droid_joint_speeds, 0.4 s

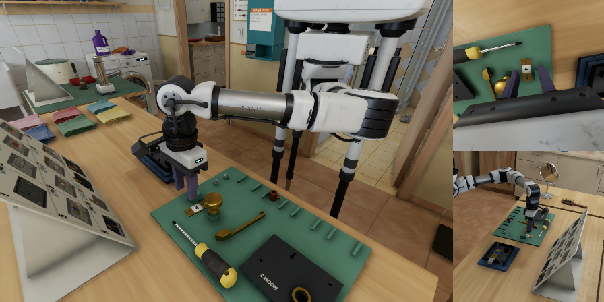R joints -32 100 84 93 82 94 -51, 767 -144 78, 4 -1 -100, -18 -98 0, 38. Torso joints 599. Base. Camera 1050 165 435, -70 -48 -52, -56 83 -1

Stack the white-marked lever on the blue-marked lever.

[0.02, -0.10, 0.10, -0.05, 0.05, -0.03, 0.31, 0.66, 0.000, 0.000, 0.000, 0.000]
